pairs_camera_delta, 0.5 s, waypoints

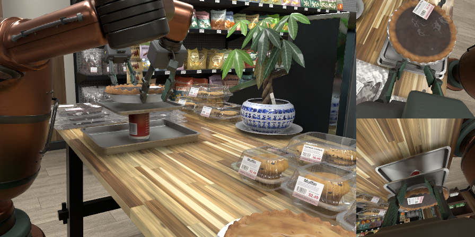R -73 -72 1026, -27 72 63, -87 9 -48, 60. L -198 -117 1242, 26 92 -28, -87 9 -48, 59. Camera 319, 1 -98 -21

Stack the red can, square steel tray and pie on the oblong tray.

R: position x=-1 y=+8 z=+7 rotation rx=+0.7 ry=-0.1 rz=+0.1 grip=-1 | L: position x=+0 y=+9 z=+3 rotation rx=-0.2 ry=-0.2 rz=-0.4 grip=-1
